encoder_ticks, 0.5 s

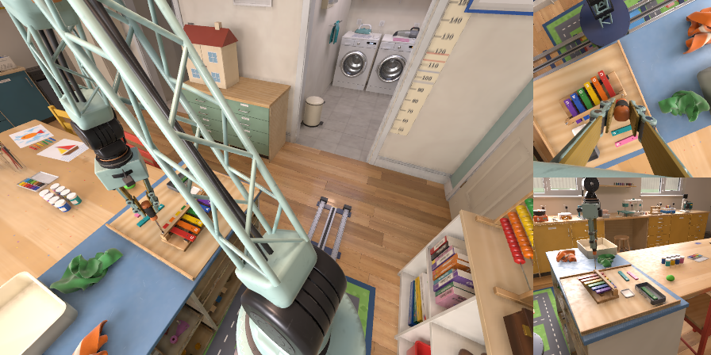R joints 10 33 124 -1 23 23, 638 -111 1009, 0 0 -100, 55 84 0, 32. Torso joints 214. Camera 17 137 1648, 32 -65 -69, -90 -44 0
2165,2424,3458,2041,2309,2314,32,214

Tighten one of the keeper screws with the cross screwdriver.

2164,2426,3455,2048,2312,2842,0,214
